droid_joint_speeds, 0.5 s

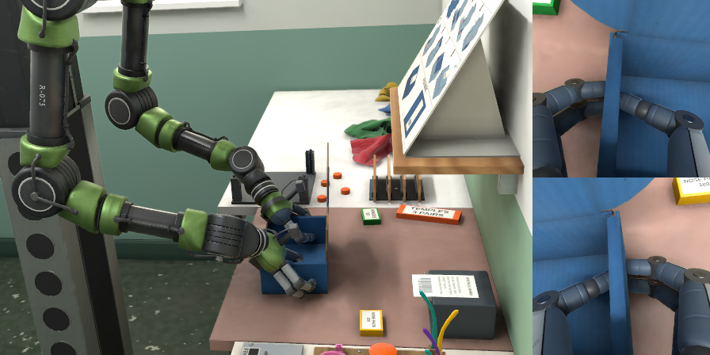R joints -4 -21 97 60 -50 44, 456 -119 19, 70 7 -71, 7 -100 -3, 6, tips 0 -11 129, 12 12 130, -12 12 131. L joints -20 -22 98 47 -31 66, 445 81 17, 70 3 -72, 5 -100 1, 6, tips 0 3 129, 12 -21 130, -12 -20 131. Torso joints 714. Base. Camera 599 -1331 776, -17 91 -39, 99 15 -7

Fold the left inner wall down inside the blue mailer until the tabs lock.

[0.00, 0.00, 0.00, 0.00, 0.00, 0.01, 1.00, 0.000, 0.000, 0.000, 0.000, 0.000, 0.000, 0.000, 0.000, 0.000, 0.00, 0.01, -0.02, 0.00, 0.01, 0.01, 0.98, 0.000, 0.000, 0.000, 0.000, 0.000, 0.000, 0.000, 0.000, 0.000, -0.001, 0.000, 0.000, 0.000]
